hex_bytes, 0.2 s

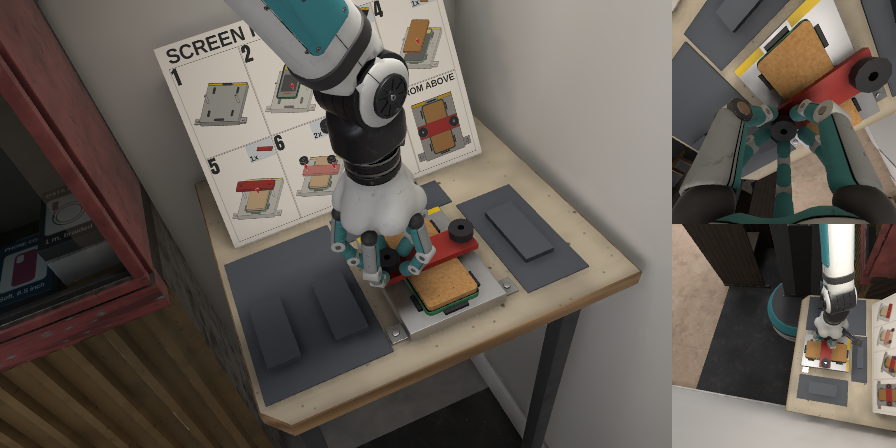R -21 514 431, 0 100 0, 32 0 -95, 36, tips 0 -26 147, 24 -8 146, 15 21 146, -15 21 147, -24 -8 146. Camera 575, -12 71 69, 99 17 0

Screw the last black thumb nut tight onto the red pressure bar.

8037FF8037F97F8318C4C8008008008047F37FB80080080080180D7FD7FC7F47FB
